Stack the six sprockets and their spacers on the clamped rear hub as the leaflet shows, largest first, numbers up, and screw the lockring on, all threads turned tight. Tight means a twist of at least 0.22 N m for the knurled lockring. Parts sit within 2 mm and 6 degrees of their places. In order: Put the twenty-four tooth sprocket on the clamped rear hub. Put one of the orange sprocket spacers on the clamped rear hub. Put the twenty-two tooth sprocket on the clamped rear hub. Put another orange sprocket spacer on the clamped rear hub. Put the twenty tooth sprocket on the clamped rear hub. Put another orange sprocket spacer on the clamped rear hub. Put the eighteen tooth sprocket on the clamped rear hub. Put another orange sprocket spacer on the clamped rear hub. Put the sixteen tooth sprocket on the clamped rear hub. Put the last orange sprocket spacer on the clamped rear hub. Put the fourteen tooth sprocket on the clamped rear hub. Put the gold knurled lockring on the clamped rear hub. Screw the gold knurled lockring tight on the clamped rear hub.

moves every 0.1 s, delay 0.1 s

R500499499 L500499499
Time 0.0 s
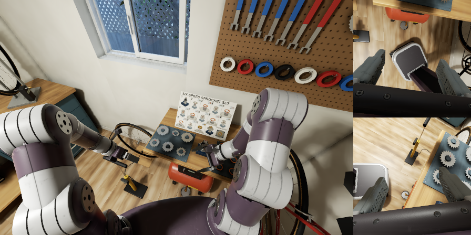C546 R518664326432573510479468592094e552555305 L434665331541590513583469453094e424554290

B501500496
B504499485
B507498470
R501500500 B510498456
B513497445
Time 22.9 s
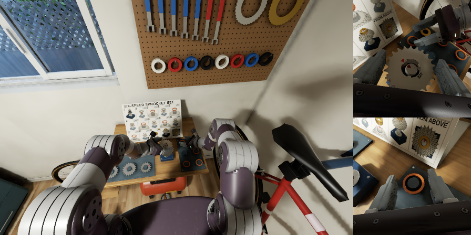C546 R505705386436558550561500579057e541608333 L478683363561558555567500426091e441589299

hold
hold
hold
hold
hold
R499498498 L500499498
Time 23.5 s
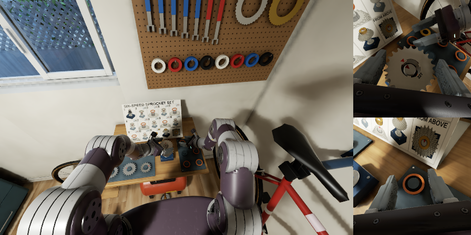C546 R505705386436558550561500579057e541608333 L478683363561558555567500426091e442589298

hold
R499499499
hold
hold
L499500499
R499500499 L499502499
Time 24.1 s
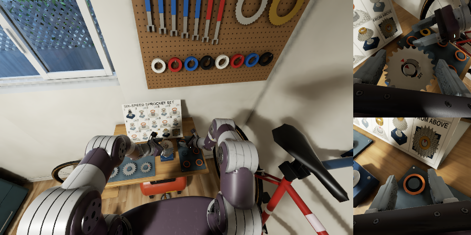C546 R505705386436558550561500579057e540607332 L478683363561558555567500426091e442589298

R499502500 L499504499500501500500
R499502500 L499505499
R499501500 L499504500
R499501500 L500504500
R499501500 L500504499
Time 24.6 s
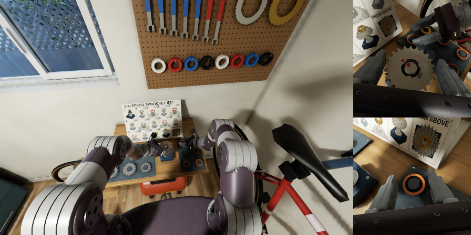C546 R505707386436558550561500579057e540608333 L478686363561558554566500425091e442591299

R499501500 L500504498
R498502500 L499504498
R498502500 L499505499
R499502500 L500505499
R499501499 L500504499
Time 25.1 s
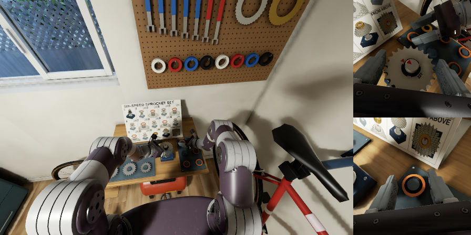C546 R504708387436558550561500579057e540610333 L478689363561558554566500425091e442593300

R499501499 L500504499
R499502499 L499504499
R499502500 L499504498
R499501500 L500504498
R499501499 L500505499
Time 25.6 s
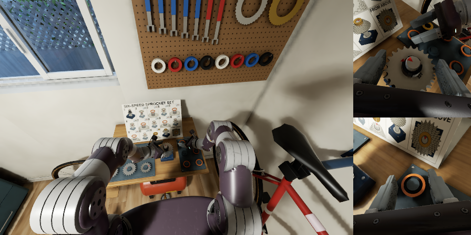C546 R504709387436558550561500579057e539611333 L478692363561558554567500425091e442596301

R499500499 L499504499
L499503499
hold
hold
hold
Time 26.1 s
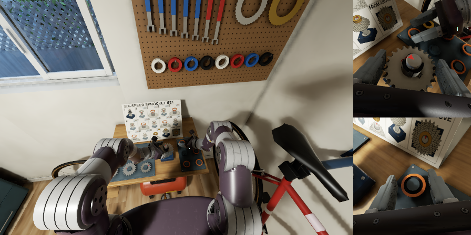C546 R503710387436558550561500579057e539612334 L478694363561557554567500425091e442598302

hold
R500499499500499500480 L500500499500500500510
L499498498
L493493492
R499497499 L485487486
R499489498 L476483481
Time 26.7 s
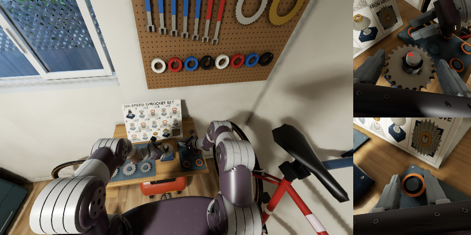C546 R503710387435558550561500579043e539612333 L476692361561557554567500425094e441596301

R497480497 L469484476
R491472492 L461493476
R485468486 L455505478500500500500
R480466483 L452512480500499500500
R477466482 L451514480
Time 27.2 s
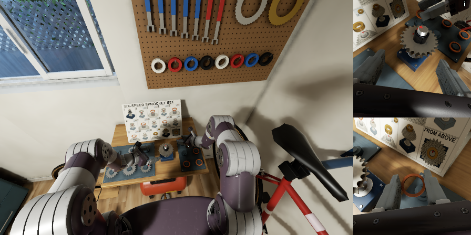C546 R499697383436558550561499579043e537601331 L457689350561557555567500426094e430591295

R476469480 L451513480500499501500
R476472478 L452513480
R475478477500500501500 L453513480499499501500
R474485477 L455515481499498501500
R475493478 L461519484
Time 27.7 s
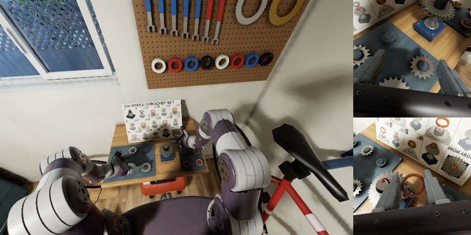C546 R486683373436558551562499579043e528585322 L432696340560557556568500427094e412597291

R476499479 L469522488
R480502482 L478522493
R485503485 L485519496
R493501491 L493510498
L499503498
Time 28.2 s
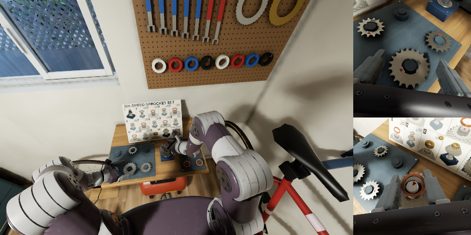C546 R476683364436558550561499579043e520583317 L419706336560557556569500427094e401607288

R502499499 L501499499500499501500
hold
hold
hold
hold
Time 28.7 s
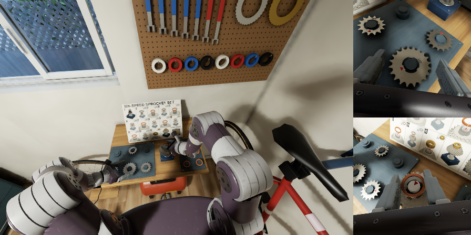C546 R476683364436558550561500579043e519584316 L418707336559557557569500428094e400608288

L501499500
hold
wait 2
R501501500 L501500500
R501503499 L502501500
R502504499e502505499 L503501501
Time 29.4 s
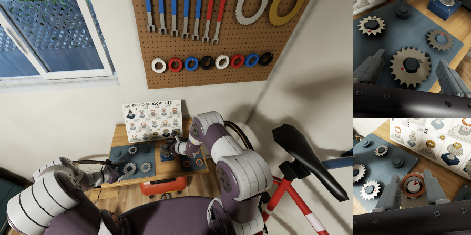C546 R476684364436558550561499579043e519584317 L418707337559557557569500428094e400608289

R502504499 L503501501
R502504499 L503501500
R501504499 L502501500
R501504499 L502502500
R501504499 L503501501
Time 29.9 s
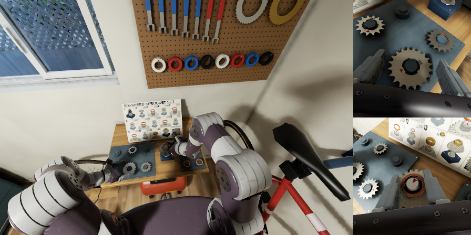C546 R476686364436558550561499579043e519586317 L419707337559557557569500428094e401608289

R501505499 L503501500
R501505499 L502502500
R501504499 L502502500
R501504499 L502501500
R501505499 L502501500
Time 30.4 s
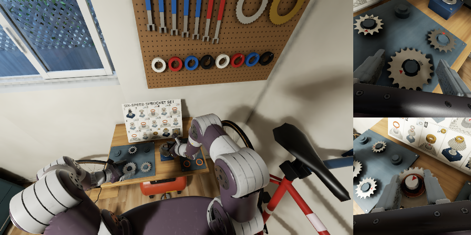C546 R476688364436558550561499579043e519588318 L420708338559557557569500428094e401609290

R501505499 L502502500
R501504499 L502502500
R501504499
R501503499
hold
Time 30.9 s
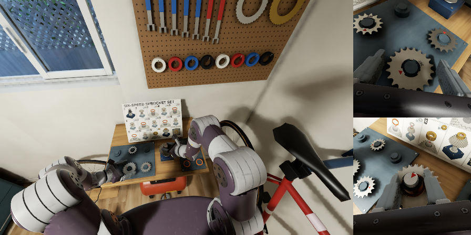C546 R476691364435557550561500579043e518590319 L421709338559557557569500428094e401610290

hold
hold
R501501499500500500514 L501499500500501500483
R502499498
R508494493e507494492 L500499499500501500500
R516488488e513488485 L501497499500501500500
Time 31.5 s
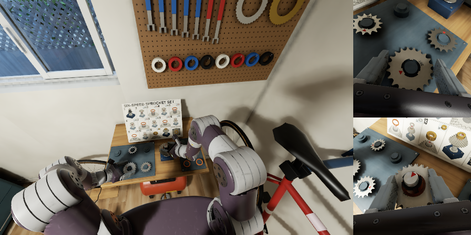C546 R476690363435557550561500579057e519591319 L421709338560557556568500427083e401611290

R524484483500500499500e519484480 L503487500500506500500
R531486479499500498500e523484478 L508476501500512500500
R538499478497500497500e524492485 L522472507500517500500
R542514479495500495500e524500497 L536471514500520500500e508490510
R544522480495500493500e524505503 L544472518500522500500
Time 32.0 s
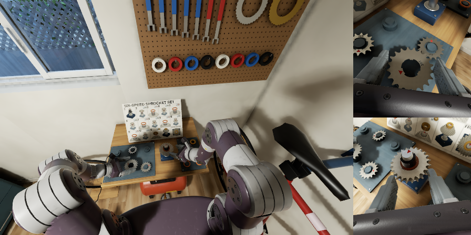C546 R492687354438561549562500579057e529585310 L427700341569557543553500415083e403605294

R543525480495500493500 L546472518500522500500
R536527483495500494500 L546471517500521499500
R527529487496500495500 L545472516501521499500
R516526492497500496500 L544474516501522499500
R508521496 L543478516500522499500
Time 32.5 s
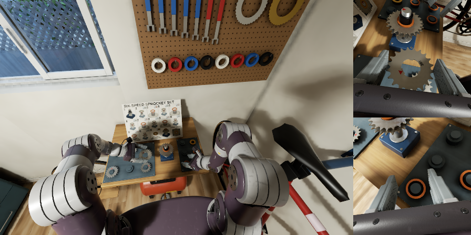C546 R509702345444570543561500579057e540591312 L450687350581558512515500401083e417598304

R503512498 L541487515500522499500
R502503499500501499500 L538495515501523499500
L537500514501523499500
L535502512500522500500
L530503510500518500500
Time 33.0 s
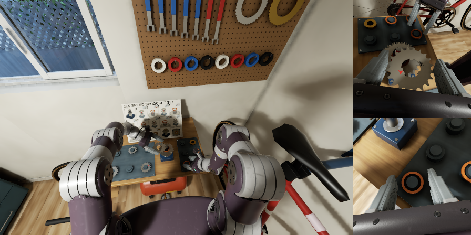C546 R511706344445572543562500579057e542596313 L471683358579557477472500404083e431604317

L523502508501514499500
L513501504501508499500
hold
R499499498
hold
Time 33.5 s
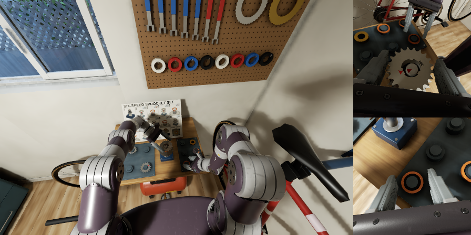C546 R510706344445572543562500579057e541596313 L479684361573557464456500410083e438614324

hold
hold
hold
L499499498
hold
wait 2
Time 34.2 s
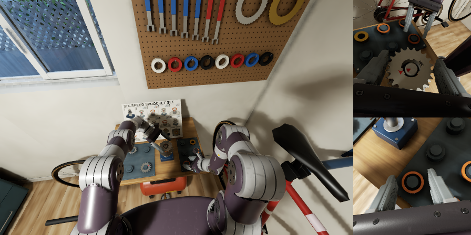C546 R510706344445572543562500579057e542596313 L479684361574557464456500410083e438614324

R499500500 L500501499
R498501500 L499503498
R498502500 L499504498
R498502499 L499504498
R498502499 L500504499
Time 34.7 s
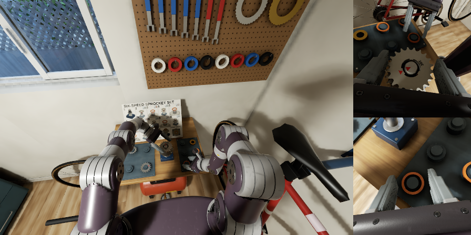C546 R510707344445572543562500579057e541596314 L478686360574557464456500410083e438615324

R498502500 L500504499
R498502500 L500504498
R498501500 L500504499
R499502499 L500504499
R499502499 L500504499
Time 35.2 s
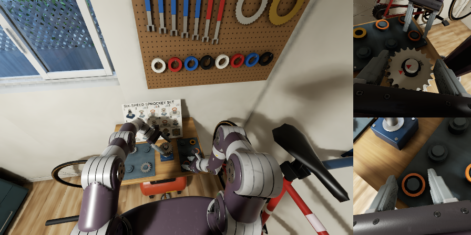C546 R509708345445572543562500579057e540598314 L478688360574557464456500410083e438617324

R499502500 L499504499
R498502500 L499504499
R499502500 L500504499
L500504499
L500503499
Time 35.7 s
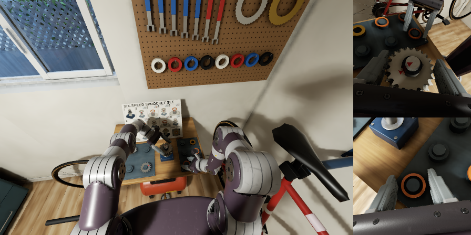C546 R508710345445572543562500579057e540599315 L478691361574557464456500410083e438620324

hold
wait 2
R499499499
hold
R499499499
hold
